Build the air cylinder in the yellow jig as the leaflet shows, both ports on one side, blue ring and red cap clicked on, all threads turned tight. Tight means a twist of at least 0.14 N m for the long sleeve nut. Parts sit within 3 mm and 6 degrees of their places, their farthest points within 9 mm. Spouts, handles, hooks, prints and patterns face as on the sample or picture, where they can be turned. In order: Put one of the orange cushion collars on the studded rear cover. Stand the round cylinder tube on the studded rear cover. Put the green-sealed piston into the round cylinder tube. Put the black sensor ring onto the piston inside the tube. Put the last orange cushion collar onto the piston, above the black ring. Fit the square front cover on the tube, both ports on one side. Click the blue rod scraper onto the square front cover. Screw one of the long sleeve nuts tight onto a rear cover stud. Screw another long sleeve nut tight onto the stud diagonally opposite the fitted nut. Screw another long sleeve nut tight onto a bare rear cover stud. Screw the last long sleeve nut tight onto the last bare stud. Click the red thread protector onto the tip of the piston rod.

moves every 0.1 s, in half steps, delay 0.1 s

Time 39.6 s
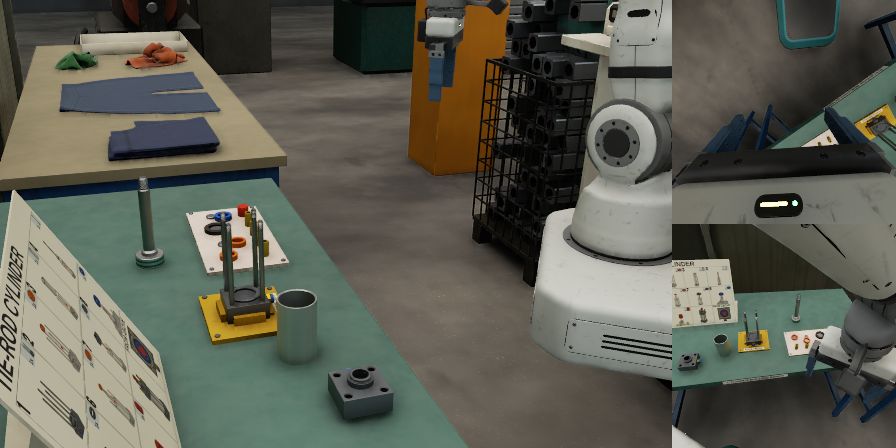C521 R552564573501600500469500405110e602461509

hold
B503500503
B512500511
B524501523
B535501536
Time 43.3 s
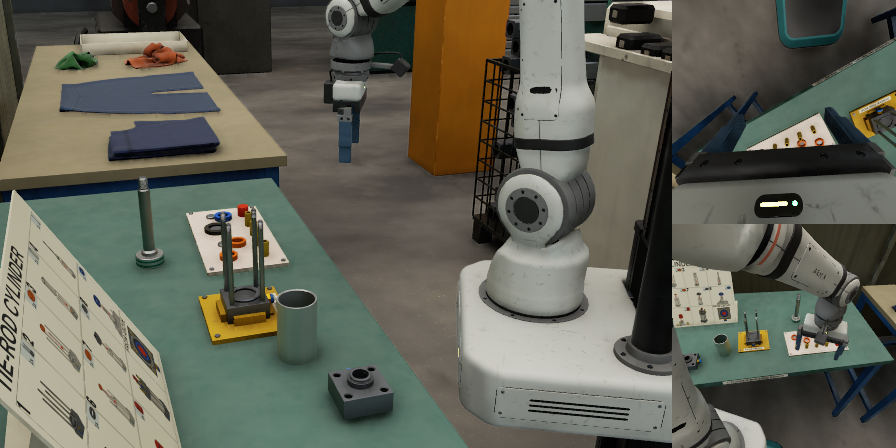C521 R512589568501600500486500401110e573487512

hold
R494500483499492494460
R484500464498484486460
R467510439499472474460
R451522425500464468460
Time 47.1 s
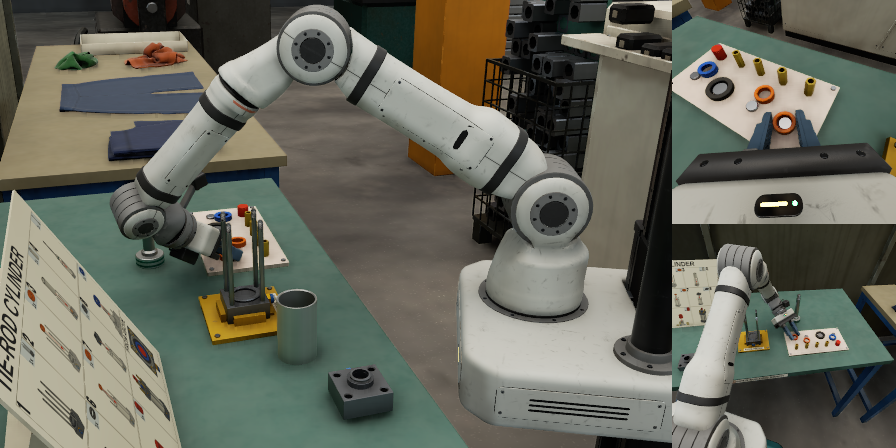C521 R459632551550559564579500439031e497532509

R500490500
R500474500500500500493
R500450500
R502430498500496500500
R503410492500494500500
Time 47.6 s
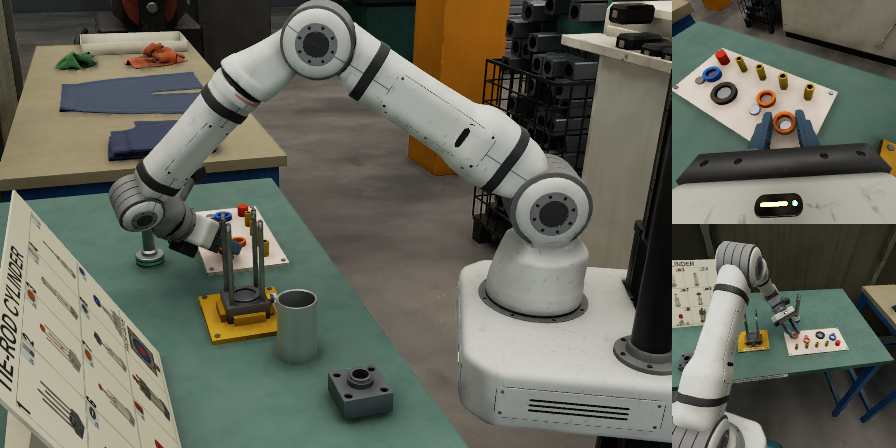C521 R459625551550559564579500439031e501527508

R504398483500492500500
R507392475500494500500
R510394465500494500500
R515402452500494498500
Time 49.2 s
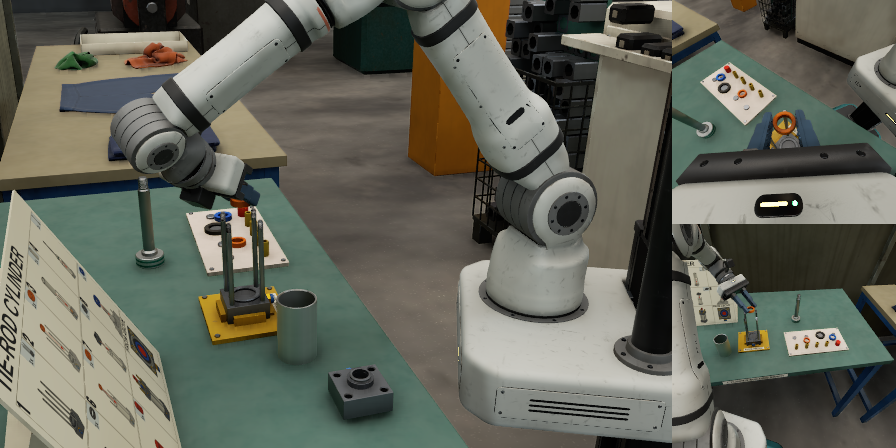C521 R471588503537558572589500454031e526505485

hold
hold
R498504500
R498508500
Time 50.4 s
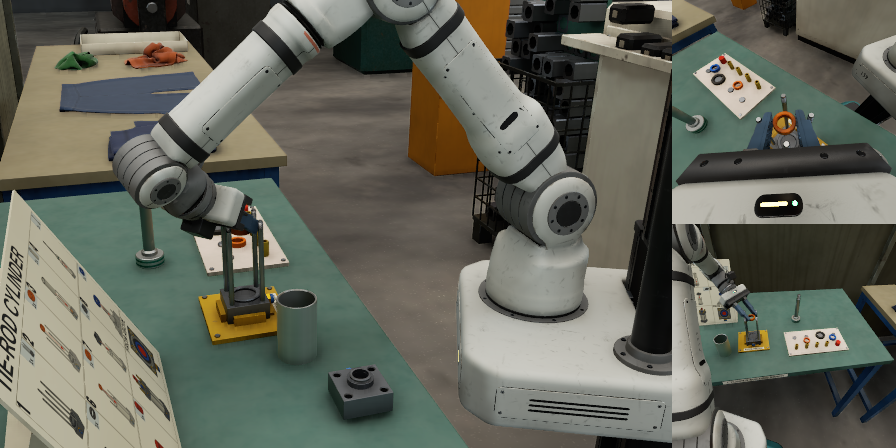C521 R471601504537559572589500454031e520510484

R500554500
R500552500
R500554500
R500552500
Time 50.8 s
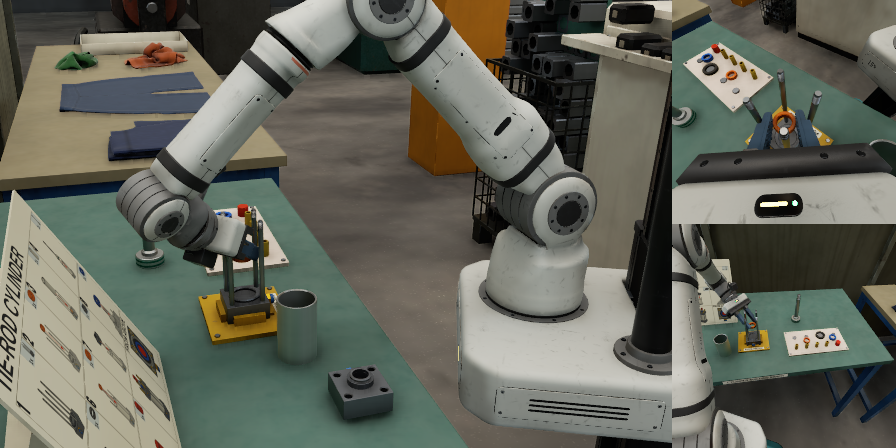C521 R471612504537559572589500454031e515515482

R500550500
R500544500
R500534500
R500522500
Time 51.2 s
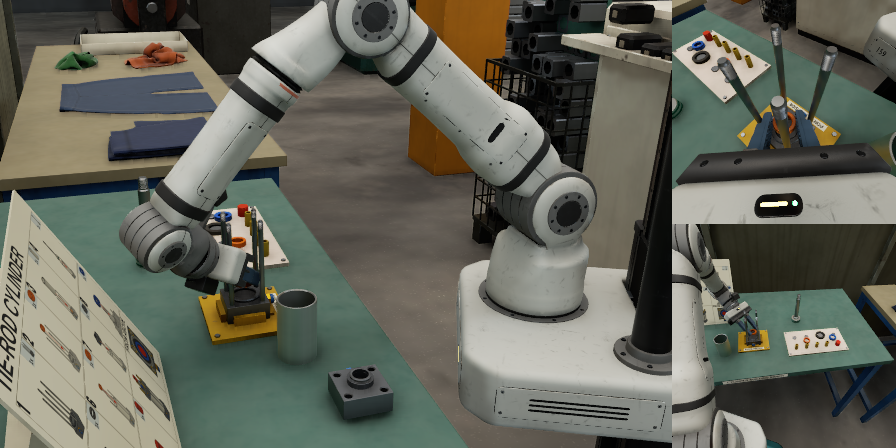C521 R471621504537559572589500454031e511520481

R500510500
R500504500
hold
hold
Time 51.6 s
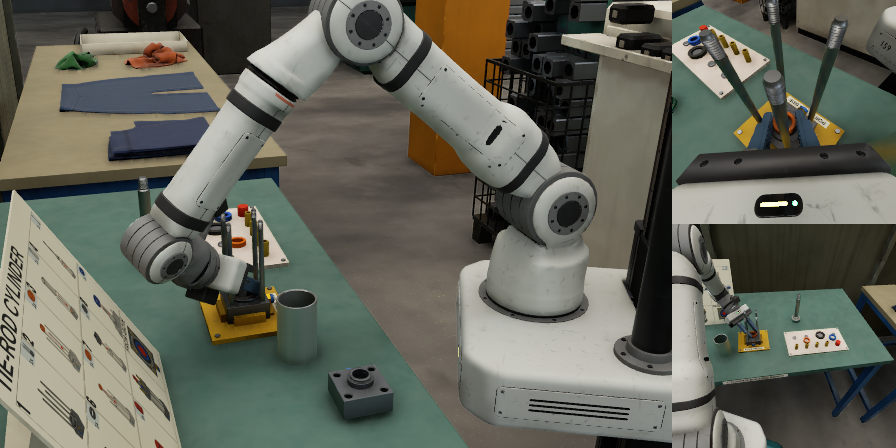C521 R471623504537559572589500454031e510520480

R500500500
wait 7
R500500500500500500510
R500500500500500500504
hold
hold
hold
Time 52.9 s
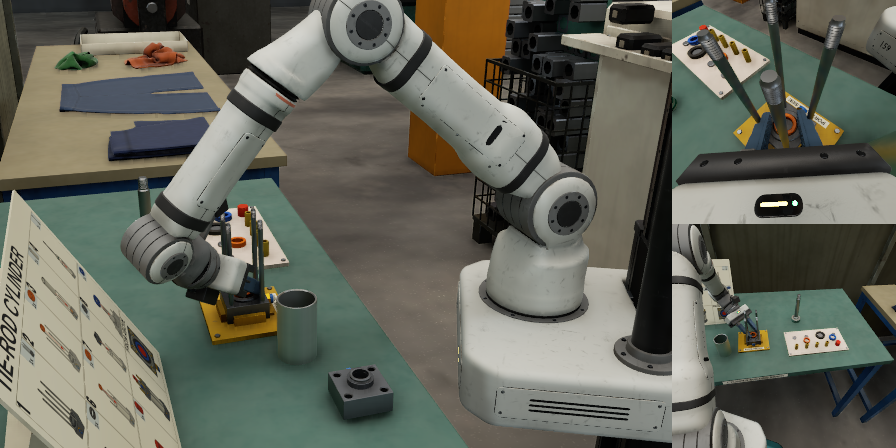C521 R471623504537559572589500454035e510520480

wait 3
R500474498
R498446496
R497418494
R497406494
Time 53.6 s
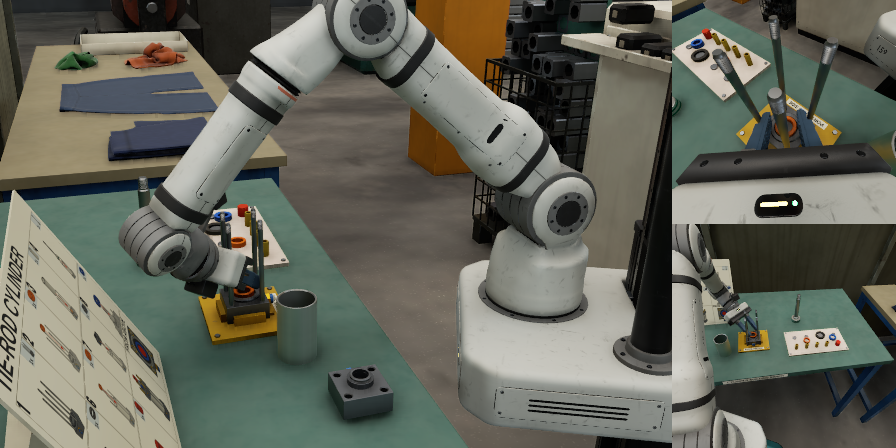C521 R470617503537559572589500454035e514516482

R495400493
R497402492
R497418492
R497438494
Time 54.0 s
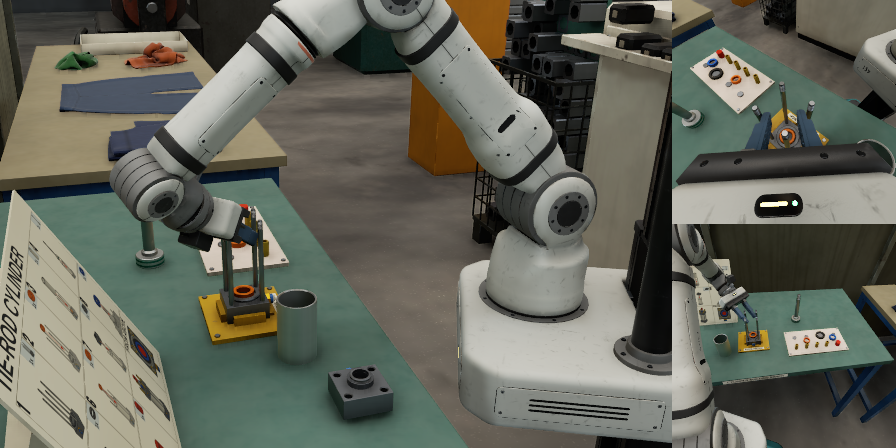C521 R470597502537559572589500454035e522509484

R500466498
hold
R500498500
hold
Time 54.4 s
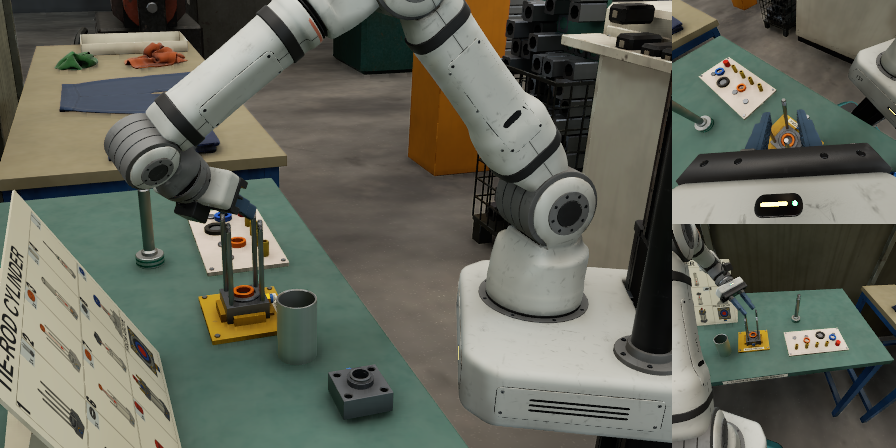C521 R469591501537559572589500454035e523507484

hold
R507488493491504505538
R516476482479508510500
R536474464468514518500
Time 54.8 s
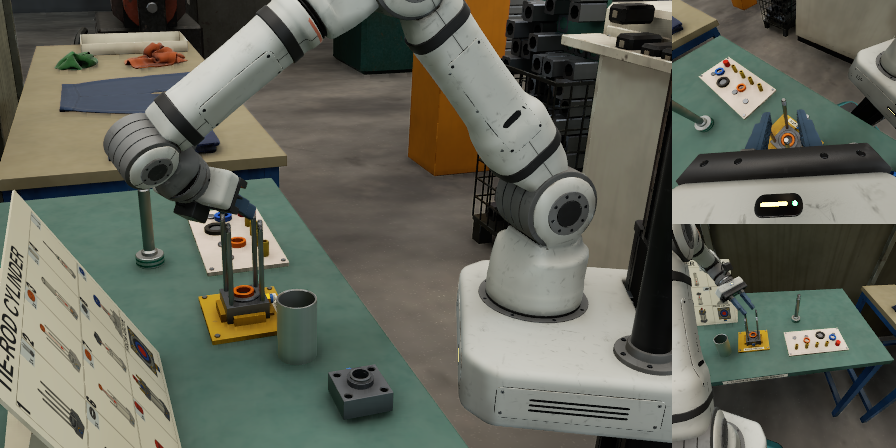C521 R470590500537562569588500453035e527505485

R554488448462518522500
R565508432457520527500
R568524428453522531500
R565544430451522534500
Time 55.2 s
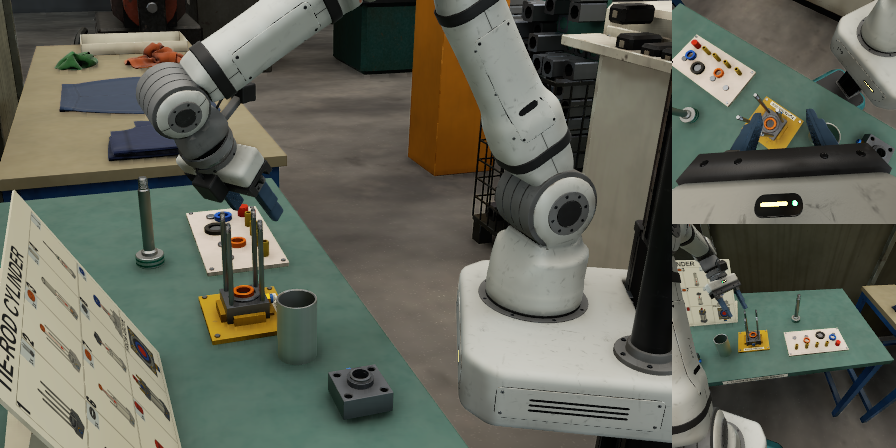C521 R481589489531583546582500443069e543495490

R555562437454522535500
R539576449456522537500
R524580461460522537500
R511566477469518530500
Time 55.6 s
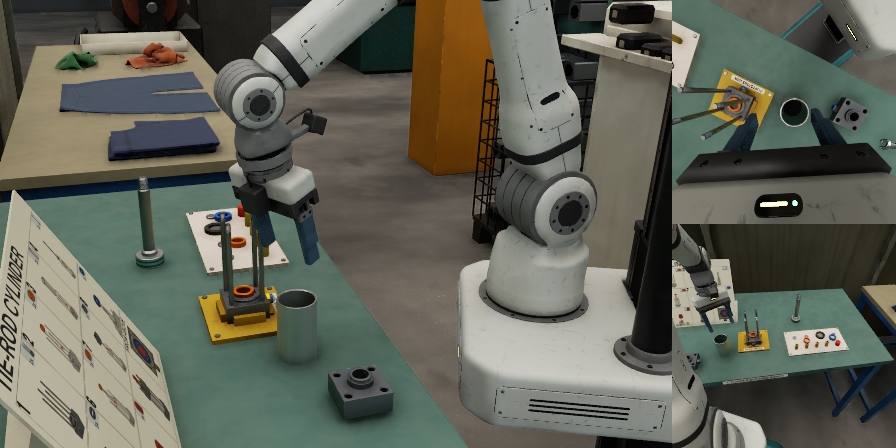C521 R491604477510599510571500430073e556490495

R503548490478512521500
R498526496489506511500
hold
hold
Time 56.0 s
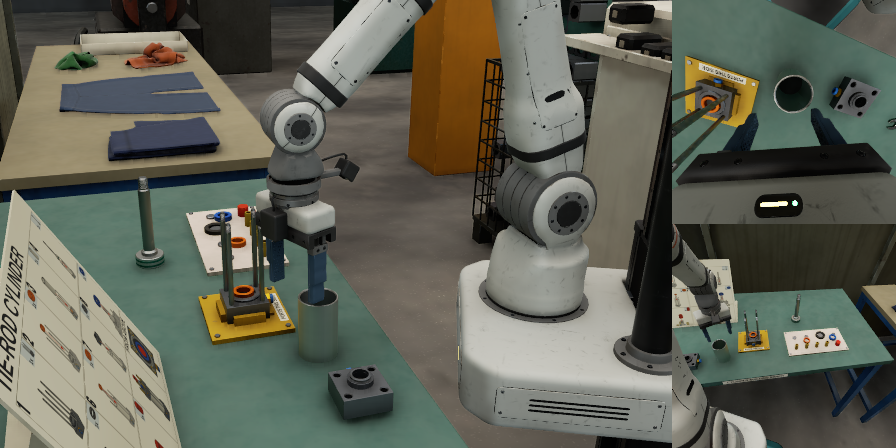C521 R491610475500600500567500426073e558489496

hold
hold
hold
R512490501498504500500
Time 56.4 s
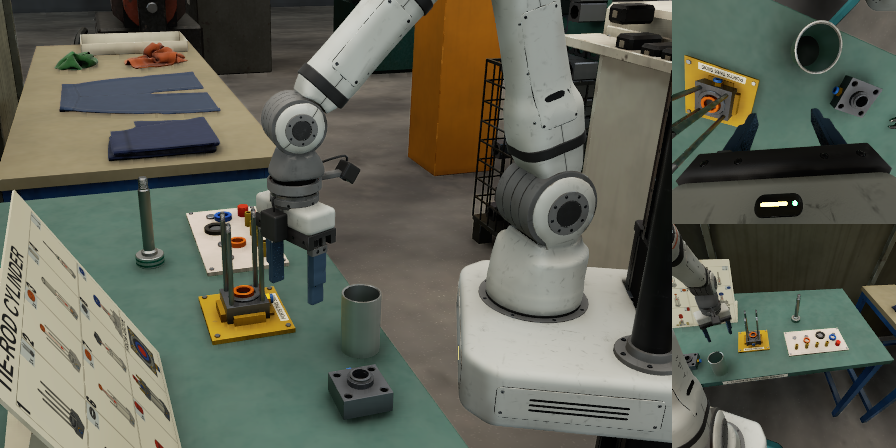C521 R491610475500600500567500426073e558489496

R528482503498506500500
R557480506500512500500
R577486505500514500500
R587498506500516500500
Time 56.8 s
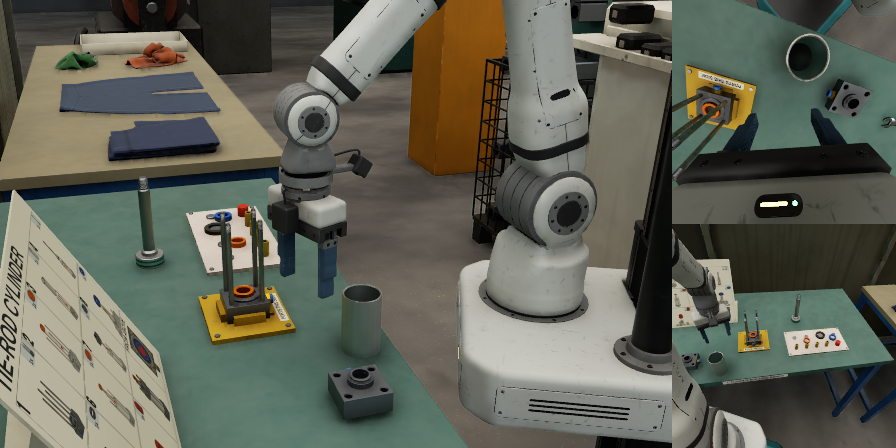C521 R499607476500600500562500422073e568487499

R584508509500516500500
R563518507500514498500
R539520504500510498500
R516514502
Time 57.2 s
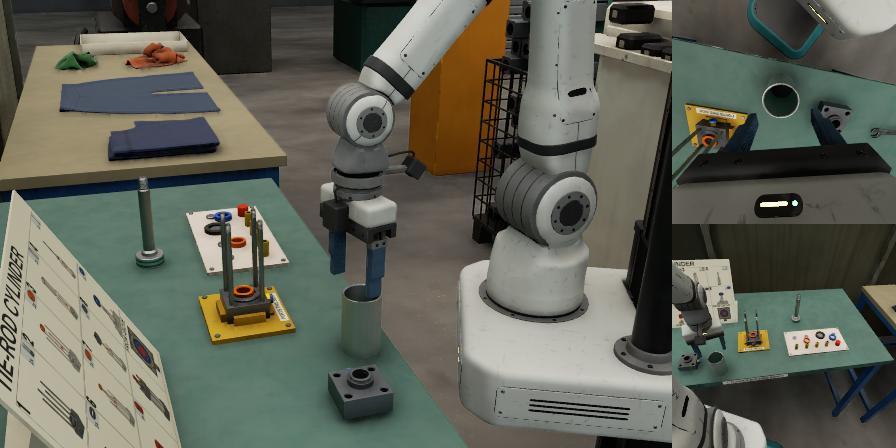C521 R514609477500600500554500416073e577486502

hold
hold
hold
R500512498
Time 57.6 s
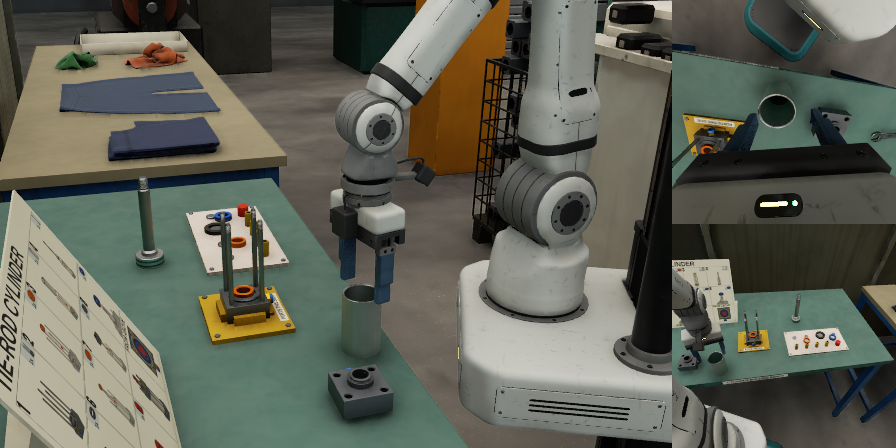C521 R515610477500600500553500415073e577486502

R500526498
R500532498
R500530500
R502536500
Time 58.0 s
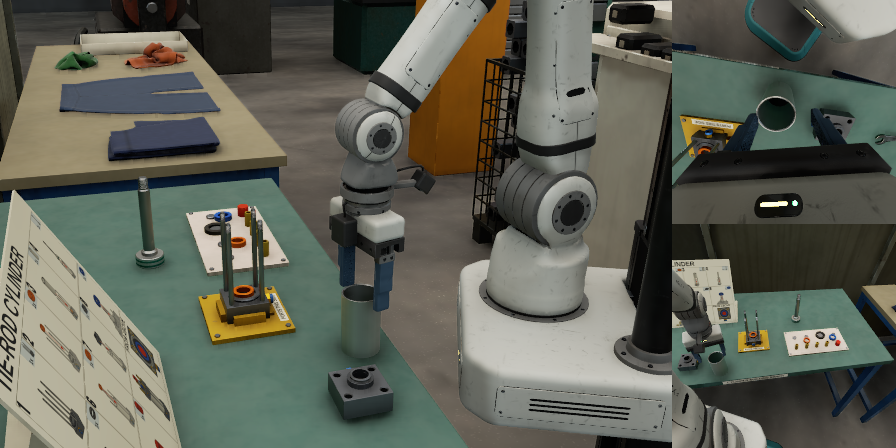C521 R515613477499600501553502415073e574486501

R502542498
R502542498
hold
R505540493
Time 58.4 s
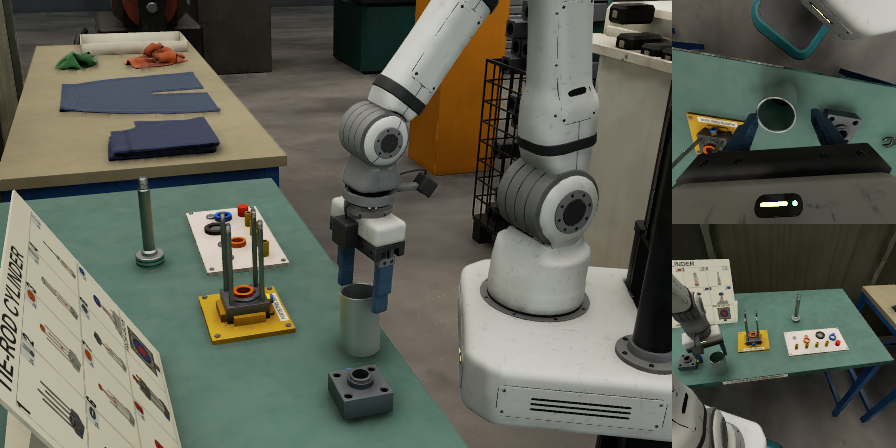C521 R514614478496600505553506415074e573486500

hold
hold
R507532491
R507526491
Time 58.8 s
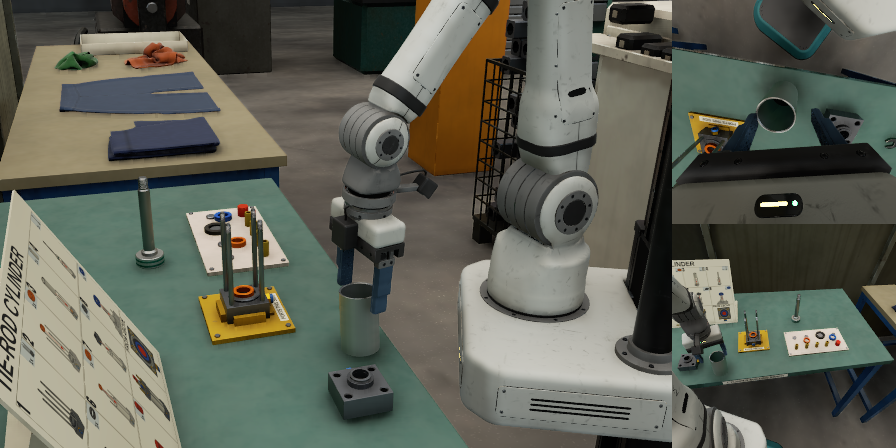C521 R514614478496600506553507415073e573487500

R507520493
R507514493
R506514495489500493500
hold
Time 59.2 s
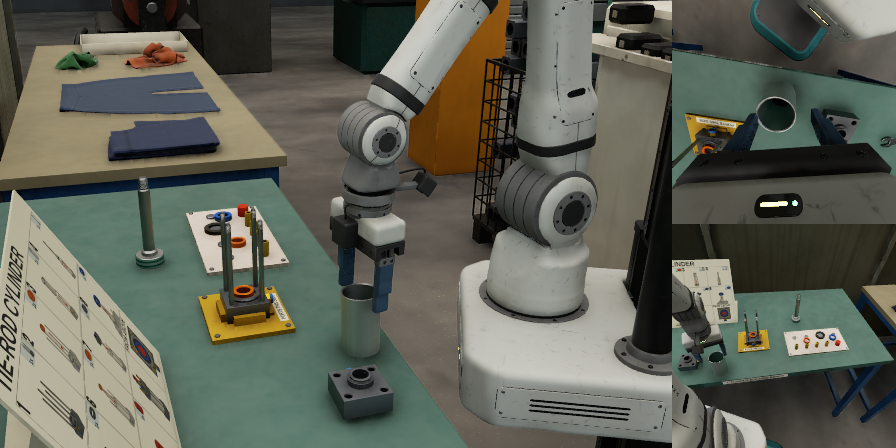C521 R514613477498600503553504415073e574487501

hold
R502512502491500493500
R501508506487500491500
R501510510487500489500
